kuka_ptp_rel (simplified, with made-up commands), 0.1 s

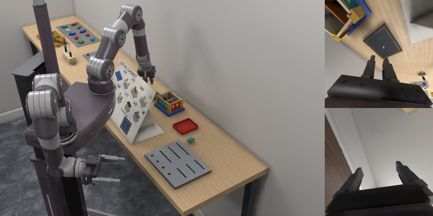R joints 62 20 47 124 -76 -89 -7, 369 -309 276, 97 24 -7, -24 97 5, 94. L joints 77 46 8 117 26 -15 -7, 130 609 94, -3 40 -92, -99 -12 -2, 24. Torso joints 839. Base. Camera 864 -1217 1238, -28 78 -56, 95 32 -2

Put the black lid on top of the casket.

L: PTP_REL {A1 -1.20, A2 1.61, A3 1.11, A4 -0.58, A5 2.30, A6 -4.70, A7 2.05}
